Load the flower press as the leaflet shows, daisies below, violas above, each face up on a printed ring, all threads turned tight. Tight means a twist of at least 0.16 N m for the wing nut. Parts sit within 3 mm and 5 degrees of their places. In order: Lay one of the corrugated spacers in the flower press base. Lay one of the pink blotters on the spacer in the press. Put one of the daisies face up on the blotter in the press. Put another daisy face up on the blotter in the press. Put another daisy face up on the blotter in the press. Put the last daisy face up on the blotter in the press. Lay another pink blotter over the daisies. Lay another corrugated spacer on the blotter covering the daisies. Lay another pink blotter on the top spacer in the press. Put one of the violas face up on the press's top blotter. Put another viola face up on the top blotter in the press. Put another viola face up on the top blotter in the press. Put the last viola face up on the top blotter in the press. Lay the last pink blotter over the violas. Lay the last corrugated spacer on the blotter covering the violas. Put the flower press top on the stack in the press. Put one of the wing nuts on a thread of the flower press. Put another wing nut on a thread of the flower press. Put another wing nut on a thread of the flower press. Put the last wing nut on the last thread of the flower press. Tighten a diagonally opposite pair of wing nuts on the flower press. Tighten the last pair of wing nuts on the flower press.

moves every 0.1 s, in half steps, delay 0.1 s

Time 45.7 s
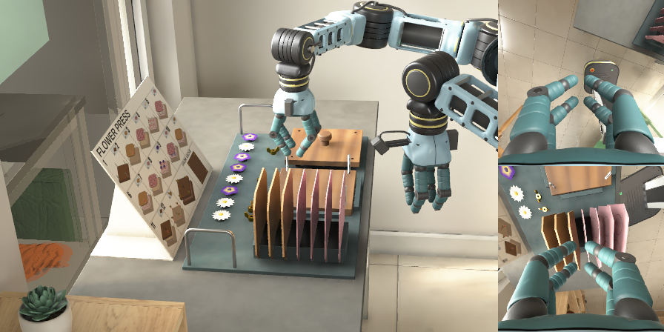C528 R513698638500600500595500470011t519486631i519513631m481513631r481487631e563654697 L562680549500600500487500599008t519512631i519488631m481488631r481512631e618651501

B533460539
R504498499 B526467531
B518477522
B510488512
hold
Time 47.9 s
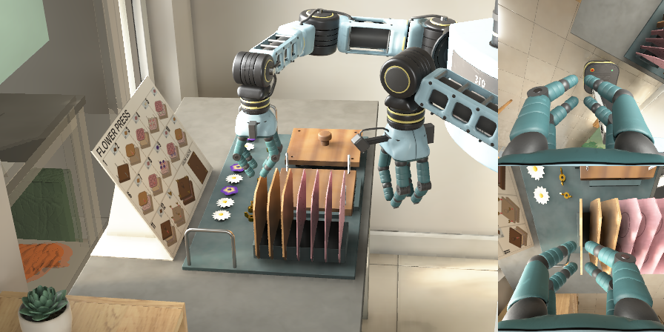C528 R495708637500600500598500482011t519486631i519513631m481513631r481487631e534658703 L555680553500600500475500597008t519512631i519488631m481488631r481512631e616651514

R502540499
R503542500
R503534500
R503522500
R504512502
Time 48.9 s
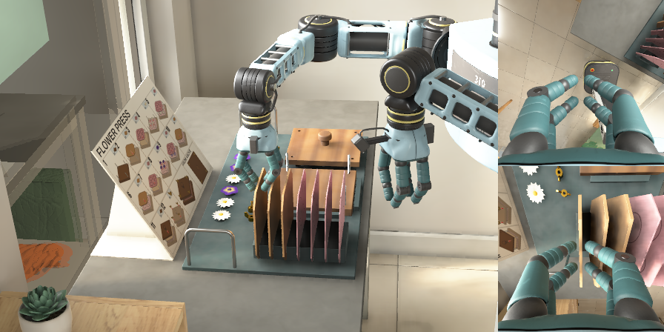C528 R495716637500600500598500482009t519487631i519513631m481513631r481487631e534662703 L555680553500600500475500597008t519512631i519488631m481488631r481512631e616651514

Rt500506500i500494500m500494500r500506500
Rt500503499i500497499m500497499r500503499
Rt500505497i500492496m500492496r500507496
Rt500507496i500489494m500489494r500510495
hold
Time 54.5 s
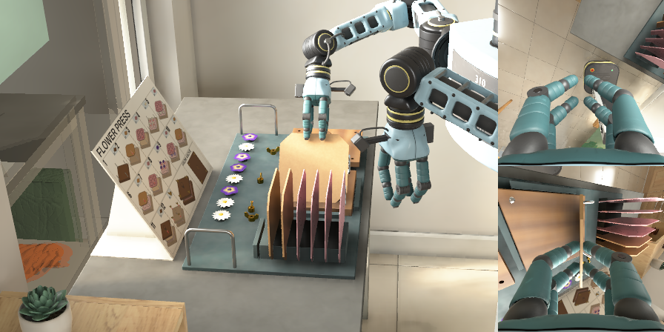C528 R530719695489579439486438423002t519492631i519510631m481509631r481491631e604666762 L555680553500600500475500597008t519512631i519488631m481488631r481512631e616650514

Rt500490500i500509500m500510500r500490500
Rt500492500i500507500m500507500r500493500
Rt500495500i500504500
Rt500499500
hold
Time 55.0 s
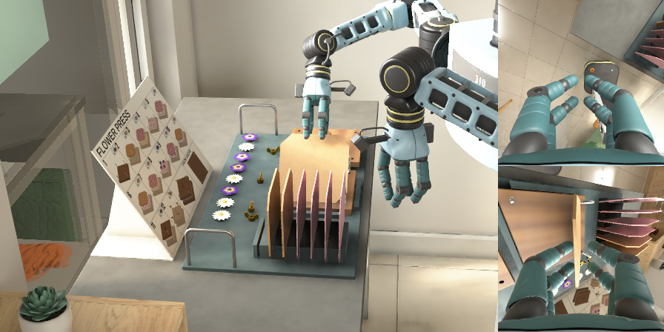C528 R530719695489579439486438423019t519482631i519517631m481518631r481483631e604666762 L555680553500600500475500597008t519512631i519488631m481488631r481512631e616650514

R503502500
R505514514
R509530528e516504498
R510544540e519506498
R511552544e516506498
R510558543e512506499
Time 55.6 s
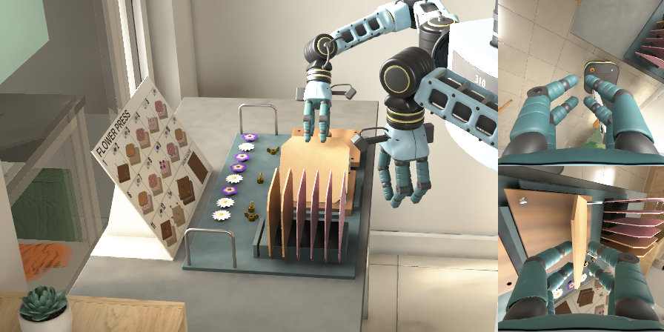C528 R531724699489578439486438423019t519482631i519517631m481518631r481482631e606666762 L555680553500600500475500597008t519512631i519488631m481488631r481512631e616650514

R509562538
R508564534502500499500
R507566530
R507568525
R508568524
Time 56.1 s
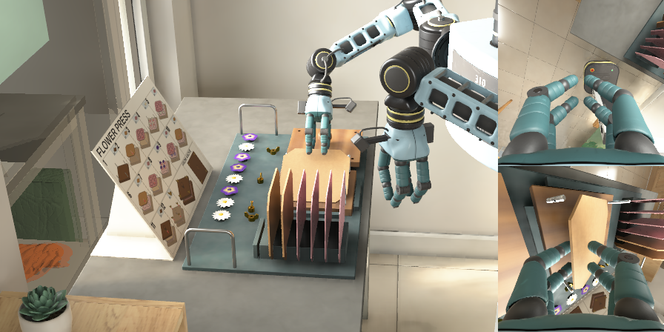C528 R532736706489578439486438423019t519482631i519517631m481518631r481482631e607667762 L555680553500600500475500597008t519512631i519488631m481488631r481512631e616650514

R508554527
R509536531
R507518522
R504508509
R502502496
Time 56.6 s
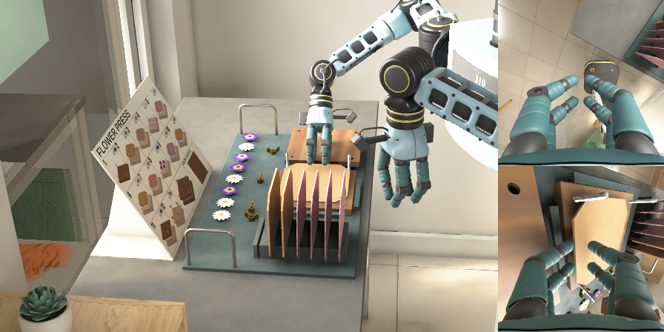C528 R533745711489579439485438423019t519482631i519517631m481518631r481482631e605667762 L555680554500600500475500597008t519512631i519488631m481488631r481512631e616650514

R500502490
R499500488
R500500490
R500500490
R500500490
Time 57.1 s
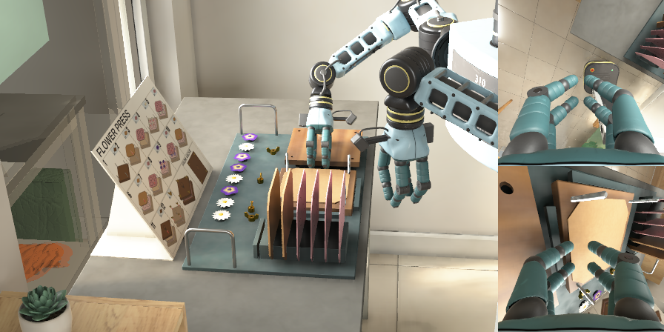C528 R533746709489579439485438423019t519482631i519517631m481518631r481483631e604667762 L555680554500600500475500597008t519512631i519488631m481488631r481512631e616650514

hold
R501500494
hold
hold
hold
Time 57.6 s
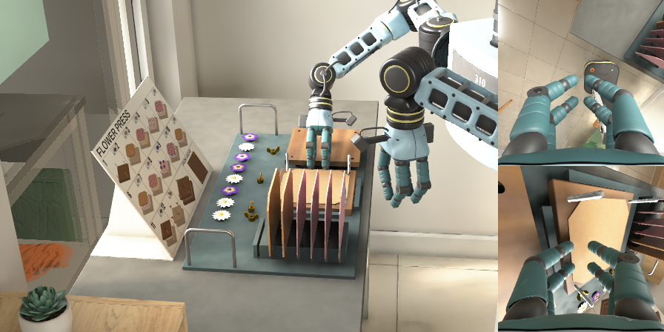C528 R533746708489579439485438423019t519482631i519517631m481518631r481483631e603667762 L555680554500600500475500597008t519512631i519488631m481488631r481512631e616650514

R504470505e520502500
R505440506501496502500t500502500i500498500m500498500r500502500e532502499
R508412487510476507500t500507498i500490497m500490497r500510497e520496500
R511402459518452514500t500504500i500496500m500496500r500504500e496496501
R514410432527432519500t500506498i500491497m500491497r500509497e461496502
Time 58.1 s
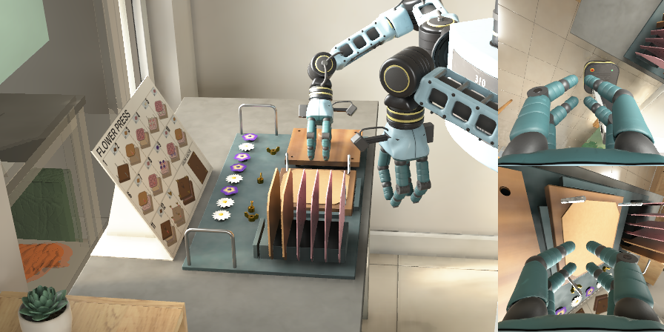C528 R533737708491580441491440420011t519486630i519513630m481513630r481487630e607667762 L555680554500600500475500597008t519512631i519488631m481488631r481512631e616650514

R513422415531422521500t500499501i500501501m500501501r500498501e433498501
R513432405533418523500i500502501m500502501e409498496
R513436402533416523500t500498501e392498489
R516438402533416523500
R516438402533416523500
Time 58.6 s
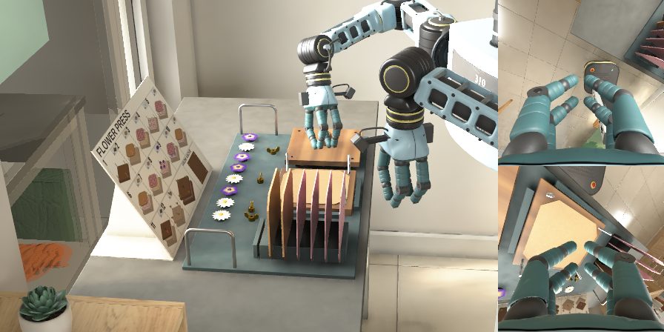C528 R536723691505591458542460418010t519487631i519513631m481513631r481487631e595666762 L555680553500600500475500597008t519512631i519488631m481488631r481512631e616650514

R516440402533416523500
R517440399533416523500
R517440397533416523500
R517442389533418523500
R515450368529424521500
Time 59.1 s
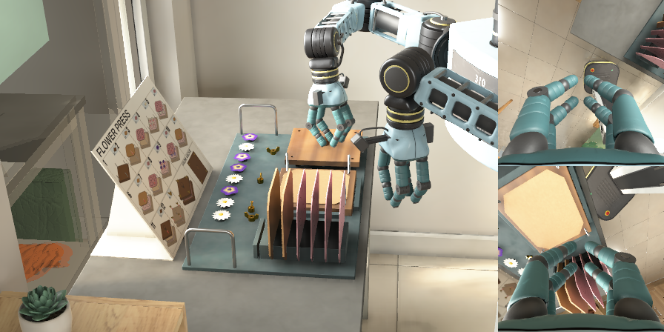C528 R538711673507599485585486449010t519487631i519513631m481513631r481487631e567663753 L555680553500600500475500597008t519512631i519488631m481488631r481512631e616650514

R511462346525434519500e355454332
R505482328517456512500e375460316
R500498324e404472311
R499510340502490503500e435484336
R500514367
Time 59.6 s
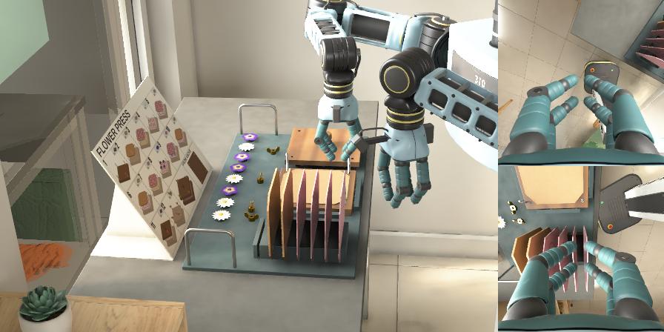C528 R539706643501600501598500481010t519487631i519513631m481513631r481486631e540655722 L555680553500600500475500597008t519512631i519488631m481488631r481512631e616650514

R499510413
R501506454
hold
hold
hold
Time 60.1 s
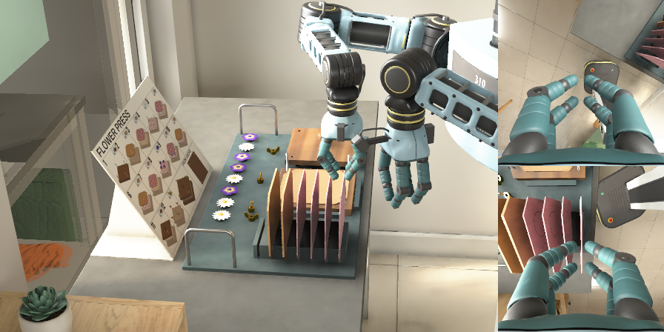C528 R538708628500600501598500482010t519487631i519513631m481513631r481486631e535654704 L555680553500600500475500597008t519512631i519488631m481488631r481512631e616650514

hold
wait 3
R501500504
hold
R501500504
hold
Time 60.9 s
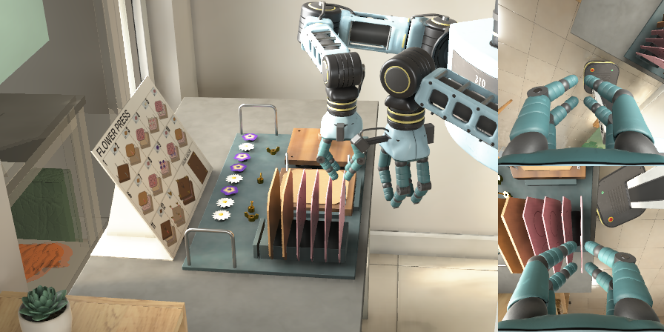C528 R538708628500600500598500482010t519487631i519513631m481513631r481486631e535655705 L555680553500600500475500597008t519512631i519488631m481488631r481512631e616650514

hold
R502514503
R502530503
R502542503
R502542503
R501534502
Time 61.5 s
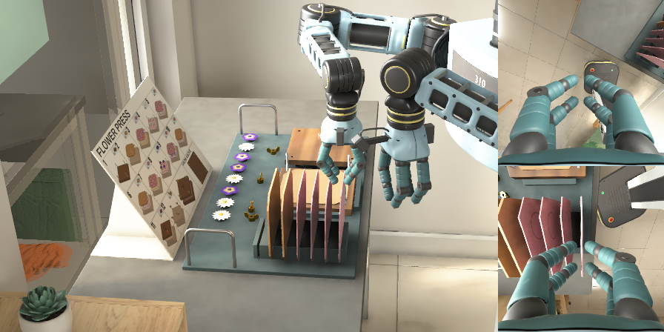C528 R538711629500600500598500482010t519487631i519513631m481513631r481486631e534656705 L555680553500600500475500597008t519512631i519488631m481488631r481512631e616650514

R501524502
hold
hold
hold
R502500503t500505500i500495500m500495500r500504500
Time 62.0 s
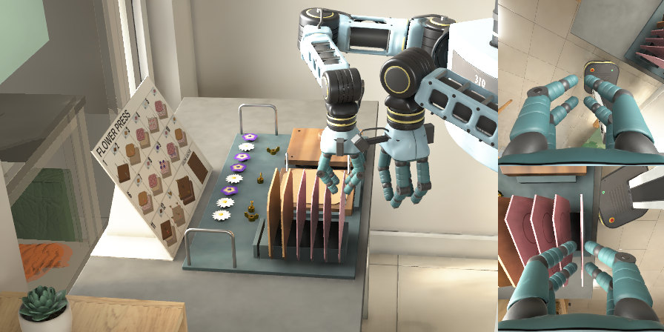C528 R538716629500600500598500482010t519487631i519513631m481513631r481486631e534658705 L555680553500600500475500597008t519512631i519488631m481488631r481512631e616650514

hold
Rt500505500i500495500m500495500r500504500
Rt500505500i500495500m500495500r500504500
Rt500505500i500495500m500495500r500504500
Rt500500499i500499500r500504500
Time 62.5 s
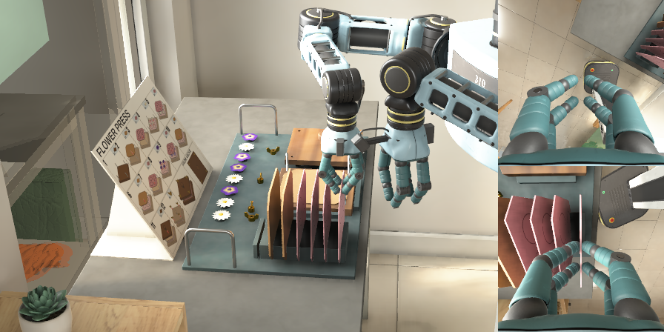C528 R538716629500600500598500482000t519492631i519508632m481508631r481491631e534658705 L555680553500600500475500597008t519512631i519488631m481488631r481512631e616650514

Rt500502499i500498499m500498499r500501500
Rt500505498i500492497m500493497r500505498
Rt500509497i500488495m500489495r500509496
Rr500510495
Rm500490495
R501494502t500507497r500509496
R502464506
R503428510
R506386528
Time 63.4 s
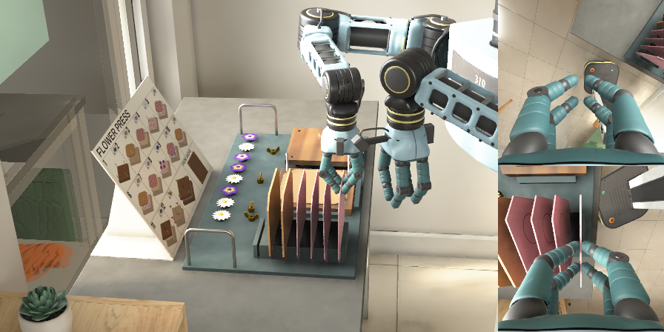C528 R538715629500600500598500482000t519493631i519507632m481506631r481493631e534658705 L555680553500600500475500597008t519512631i519488631m481488631r481512631e616650514

R512366549
R519384594
R526422636
R531462670
R534486683500502497500
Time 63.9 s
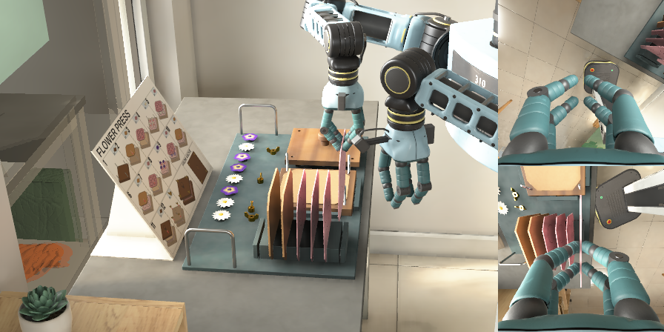C528 R540694640499600499598500482000t519493631i519507632m481506631r481493631e538651716 L555680553500600500475500597008t519512631i519488631m481488631r481512631e616650514

R525500679494520492500
R513510663488540487500
R497516628478562481500
R485520596473574478500
R475520569469582476500
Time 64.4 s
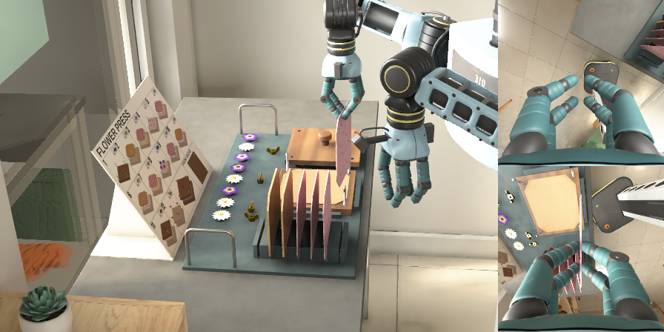C528 R544693672504600492594494466000t519493631i519507632m481506631r481493631e560658748 L555680554500600500475500597008t519512631i519488631m481488631r481512631e616650514

R471520557468586474500
R469520551468586474500
R470522550467586477500
R471522547467586477500e592518528
R471522547467586477500e593518523
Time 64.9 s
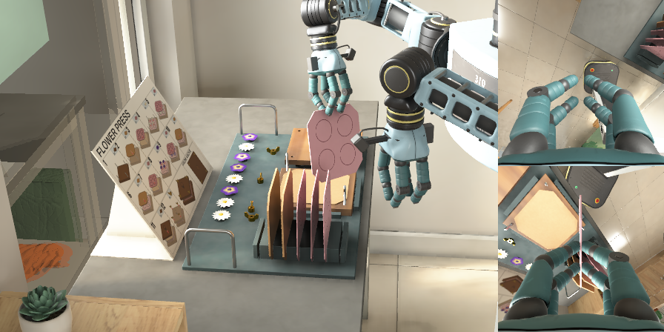C528 R538698684509594466559468426000t519493631i519507632m481506631r481493631e581663759 L555680553500600500475500597008t519512631i519488631m481488631r481512631e616650514

R471520547466586475500e588520513 Le498500501
R472526546467586477500e587516509
R476546541469578479500e582512506
R479568536474568482500e572508503
R488586524483546488500e548504501
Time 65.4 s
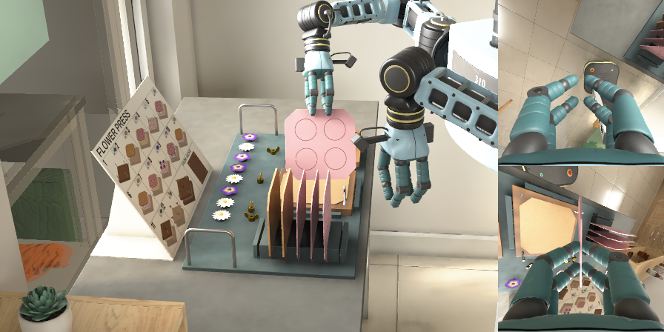C528 R532703692497583444505444417000t519493631i519507632m481506631r481493631e599667762 L555680554500600500475500597008t519512631i519488631m481488631r481512631e616650514

R495588514491526494500
R501570504
R501544502
R503522500
hold
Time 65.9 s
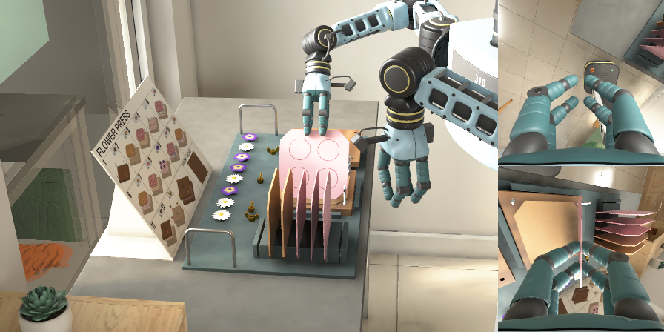C528 R530717695489578439485438423000t519493631i519507632m481506631r481493631e605667762 L555680553500600500475500597008t519512631i519488631m481488631r481512631e616650514

hold
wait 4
R503498498
hold
R503498498
hold
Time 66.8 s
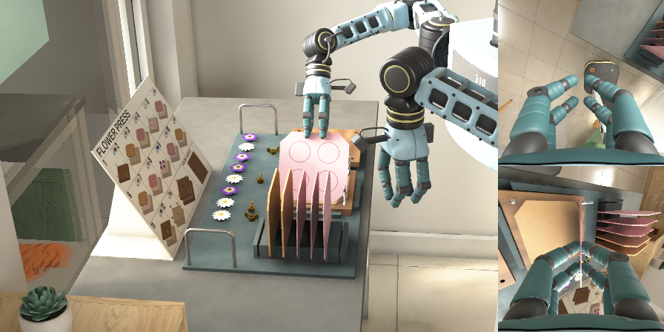C528 R530718695489579439486438423000t519493631i519507632m481506631r481493631e605667762 L555680553500600500475500597008t519512631i519488631m481488631r481512631e616650514

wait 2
R504500499t500505498i500491496m500493497r500507497
Rt500502499i500497499m500498499r500502499
Rt500499500i500501500m500501500r500499500
Rt500497500i500503500m500503500r500497500
R502498499t500495500i500505500m500505500r500495500
Rt500489500i500511499m500511500r500489500
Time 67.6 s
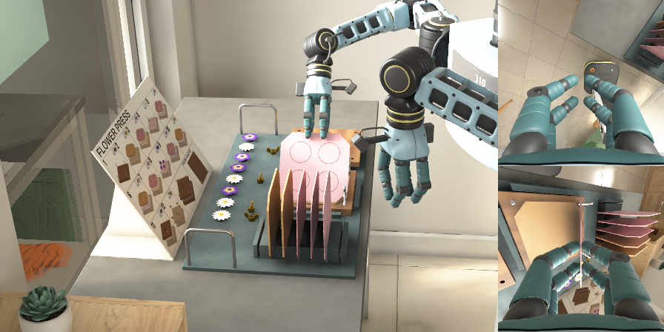C528 R531718695489579439486438423002t519491631i519509632m481509631r481491631e605667762 L555680553500600500475500597008t519512631i519488631m481488631r481512631e616650514

Rt500492500i500509499m500509500r500491500
Rm500506500r500494500
Ri500502500
Rr500501500
R502502503r500501500
R504514515
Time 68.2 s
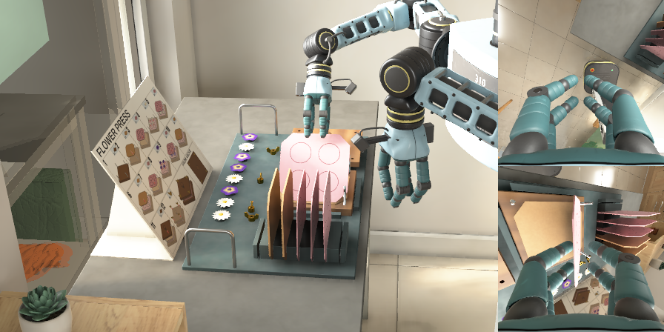C528 R530718694489579439486438423020t519482631i519518631m481518631r481482631e605667762 L555680553500600500475500597008t519512631i519488631m481488631r481512631e616650514

R506530528
R507544540
R510552543
R510558543
R509562538e506508498
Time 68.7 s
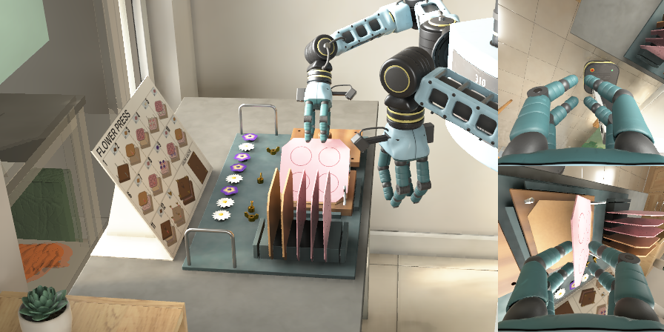C528 R531725700489578439486438423019t519482631i519518631m481518631r481482631e607667762 L555680554500600500475500597008t519512631i519488631m481488631r481512631e616650514

R508564534
R507566530
R507568525
R507568522
R508554527
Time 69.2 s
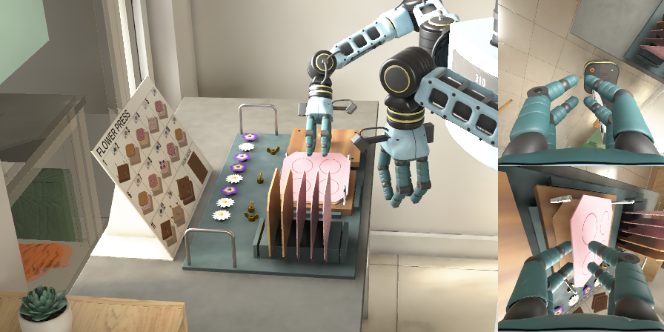C528 R532738706489578439486438423019t519482631i519518631m481518631r481482631e607668762 L555680554500600500475500597008t519512631i519488631m481488631r481512631e616650514

R509536531
R507522522
R503514508
R501510494
R499506488
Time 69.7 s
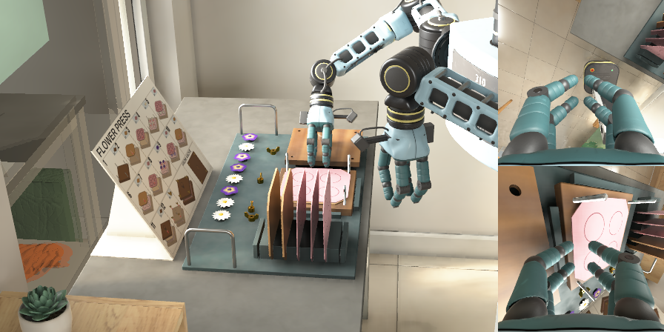C528 R533745710489578439486438423019t519482631i519518631m481518631r481482631e606668762 L555680554500600500475500597008t519512631i519488631m481488631r481512631e616650514

R500504487
R500502487
hold
hold
hold
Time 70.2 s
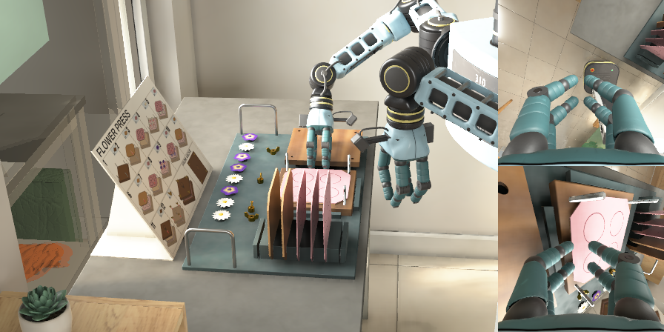C528 R533746708489579439486438423019t519482631i519518631m481518631r481482631e604668762 L555680554500600500475500597008t519512631i519488631m481488631r481512631e616650514

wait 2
R502472506e517504499
R499444516503496500500t500495500i500505500m500505500r500495500e524502499
R481428537509478506500t500488500i500512500m500512500r500488500
R458432557518454511500
R435450570526436518500
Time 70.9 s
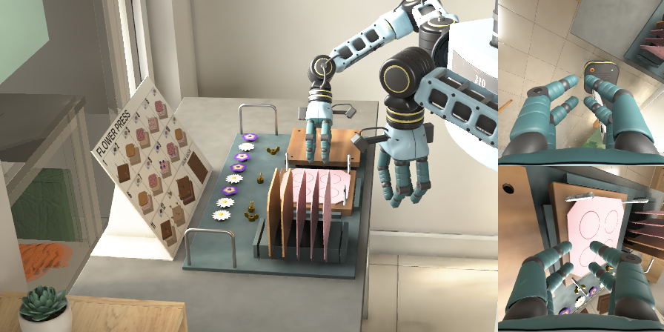C528 R532740710490579440488439422028t519478632i519522631m481522632r481478631e607668762 L555680554500600500475500597008t519512631i519488631m481488631r481512631e616650514

R421468575530424520500r500496500
R414480575531420521500
R414486575533418523500
R416486574533418523500
R417488576534418525500
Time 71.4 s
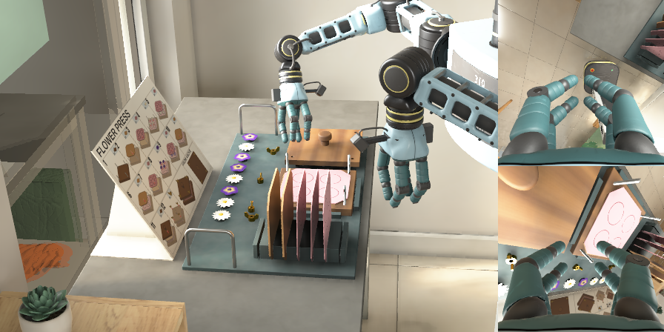C528 R518733725505589454534455417043t519470631i519530631m481530632r481470631e590667761 L555680554500600500475500597008t519512631i519488631m481488631r481512631e616650514

R417488576535418523500
R417490576535418523500
R417490576535418523500
R417494576534418525500
R420508573534420525500e439494469
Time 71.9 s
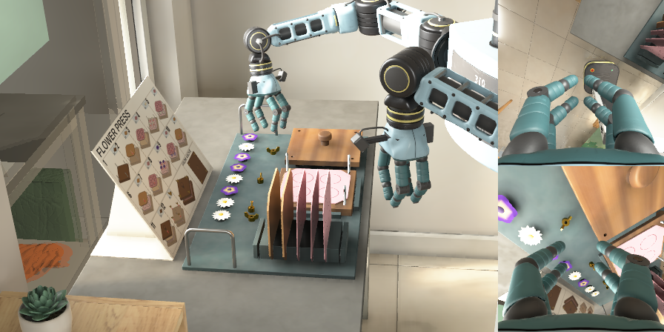C528 R502732740509597478579480442043t519470631i519530631m481530632r481470631e573666756 L555680554500600500475500597008t519512631i519488631m481488631r481512631e616650514

R426526568533426523500e447496470 Le497502500
R447550550526446518500
R470562530
R488550514509486506500
R496530505
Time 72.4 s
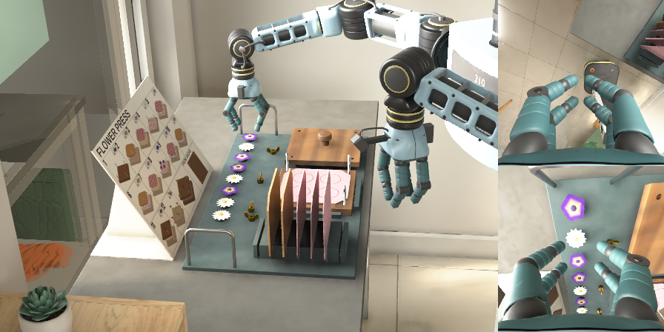C528 R489738753502600498598498479043t519470631i519530631m481530632r481470631e563667751 L555680554500600500475500597008t519512631i519488631m481488631r481512631e616650514

R501512502
hold
hold
hold
hold
R500518500
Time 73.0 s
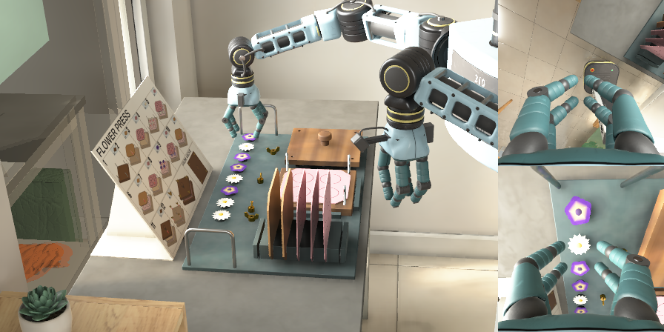C528 R488742753500600500598500481043t519470631i519530631m481530632r481470631e563667750 L555680554500600500475500597008t519512631i519488631m481488631r481512631e616650514

R498538501
R496554501
R497556502
R498544501
R500528500
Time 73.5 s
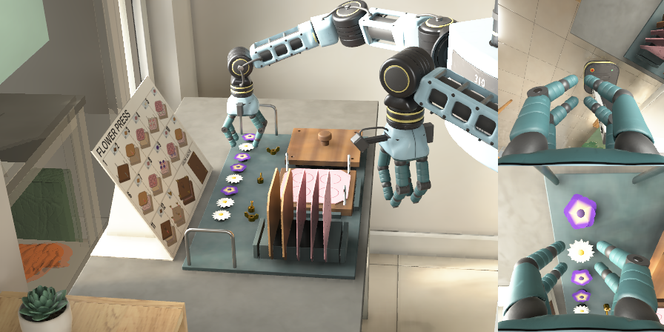C528 R488750754501600500598499482043t519470631i519530631m481530632r481470631e560669748 L555680554500600500475500597008t519512631i519488631m481488631r481512631e616650514

hold
hold
R503500500
Rt500506500i500494500m500494500r500505500
hold
Rt500506500r500505500
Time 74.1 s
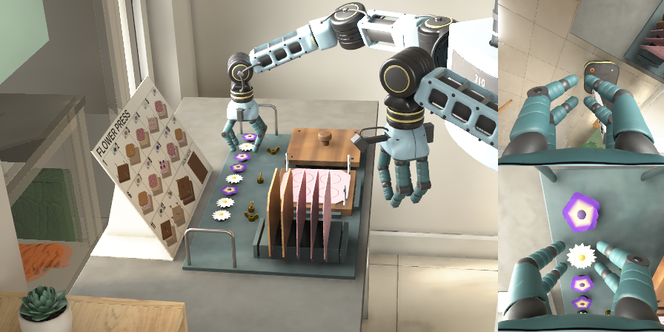C528 R487752754501600500598500481042t519471631i519529631m481529632r481471631e559671747 L555680554500600500475500597008t519512631i519488631m481488631r481512631e616650514

Rt500506500i500494500m500494500r500505500
Rt500506500i500494500m500494500r500505500
Rt500506500i500494500m500494500r500505500
Rt500501500i500494500m500499500r500505500
Rt500503499i500497499m500496499r500502499
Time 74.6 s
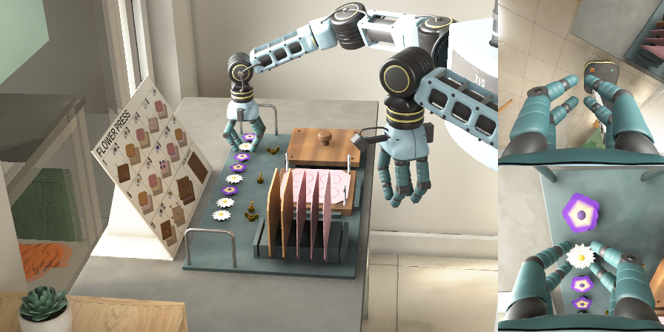C528 R487752754500600500598500481025t519480632i519521632m481522632r481478631e559671747 L555680554500600500475500597008t519512631i519488631m481488631r481512631e616650514

Rt500504498i500496498m500494498r500503499
hold
Ri500497499
Rr500503499
hold
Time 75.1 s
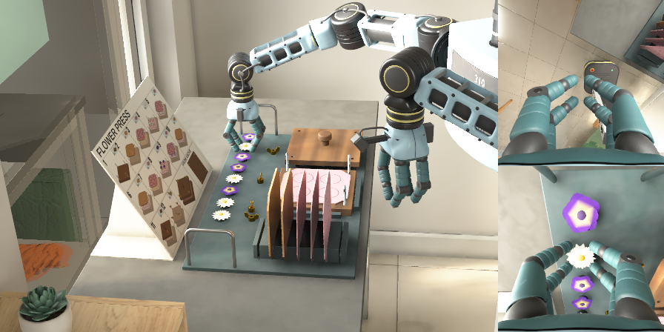C528 R487752754500600500598500481022t519481631i519519631m481521632r481479631e559671747 L555680554500600500475500597008t519512631i519488631m481488631r481512631e616650514

hold
R502466499
R504430495
R516392475
R536376448
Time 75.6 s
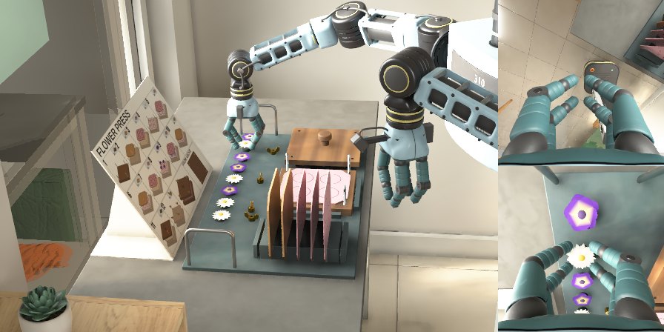C528 R487749754500600500598500482022t519481631i519519631m481522632r481479631e560670748 L555680554500600500475500597008t519512631i519488631m481488631r481512631e616650514

R561400408
R582434377
R597468353
R604484343
R608490338
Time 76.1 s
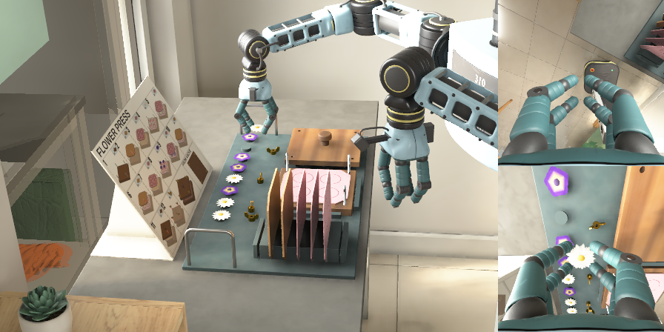C528 R498732737499600501598501481023t519481631i519520631m481521632r481479631e572666756 L555680554500600500475500597008t519512631i519488631m481488631r481512631e616650514

R608494338
R606506342
R597524356
R571548396
R544566439
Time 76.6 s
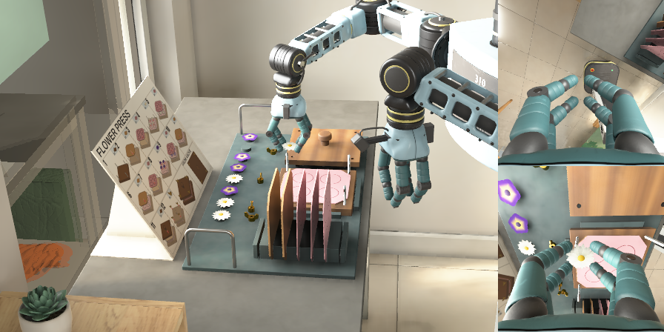C528 R517732707499600501598501481023t519481631i519520631m481521632r481479631e574666757 L555680553500600500475500597008t519512631i519488631m481488631r481512631e616650514

R522558473
hold
hold
hold
hold
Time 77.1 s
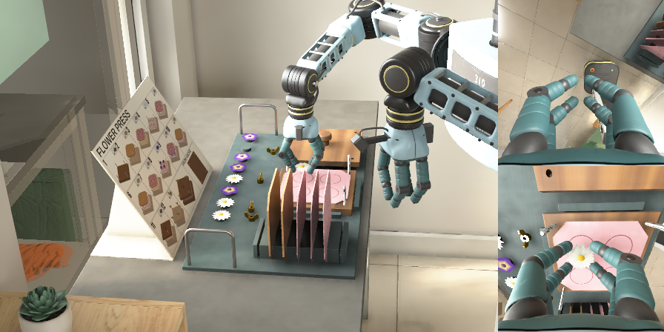C528 R522741699500600500598500481023t519481631i519520631m481521632r481479631e571668755 L555680554500600500475500597008t519512631i519488631m481488631r481512631e616650514

hold
R500516500
R501528502
R501532502
R501522502t500502500i500497499m500496499
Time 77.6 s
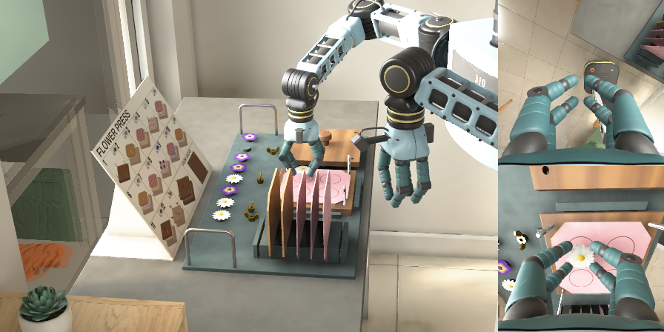C528 R522744699501600500598499481023t519481631i519520631m481521632r481479631e570668755 L555680553500600500475500597008t519512631i519488631m481488631r481512631e616650514

R503512500t500501500i500499500m500499500r500501500
R502504499t500499500i500501500m500501500r500499500
Rt500497500i500503500m500503500r500497500
Rt500496500i500504500m500504500r500496500
Rr500496500
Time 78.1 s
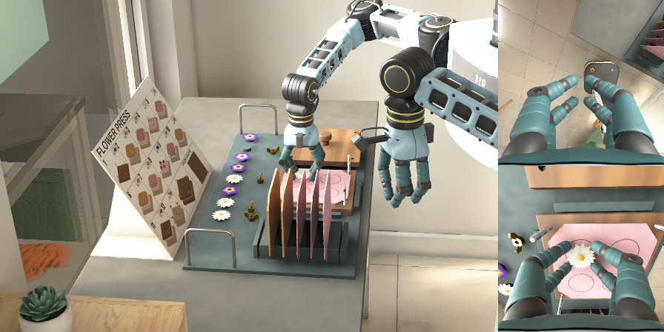C528 R522746699501600500598500481028t519478631i519522631m481523632r481477631e570669754 L555680553500600500475500597008t519512631i519488631m481488631r481512631e616650514

Rt500498500i500503500r500499500
Rt500498500i500501500
hold
Rm500500499
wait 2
R503472500
R498444501t500495500i500505500m500504500r500495500
R475416507
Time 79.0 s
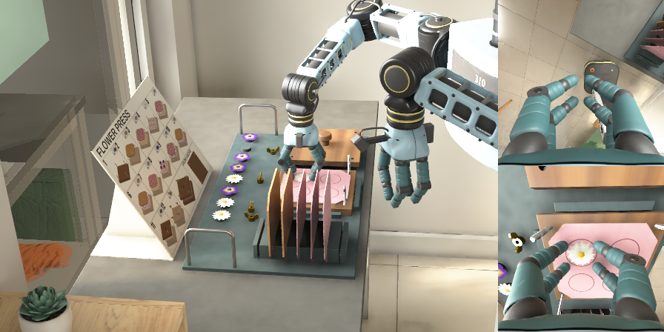C528 R522746699500600500598500481034t519475631i519525631m481526631r481475631e570669755 L555680553500600500475500597008t519512631i519488631m481488631r481512631e616650514

R445406514m500504500
R405426524
R373454531
R352480537
R343496539
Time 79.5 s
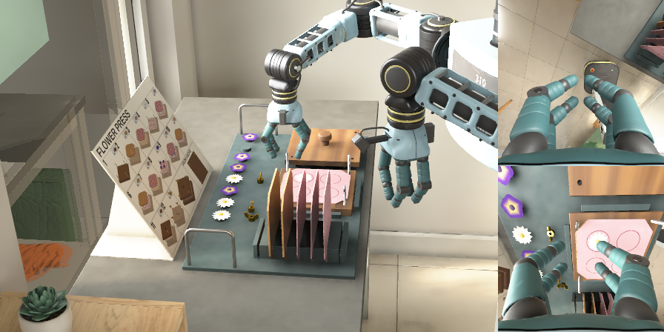C528 R510731702501600500598499481044t519470631i519530631m481530631r481470631e566667753 L555680553500600500475500597008t519512631i519488631m481488631r481512631e616650514

R352518537e419500433
R369538532e426508428
R410556523
R450564513
R480552507
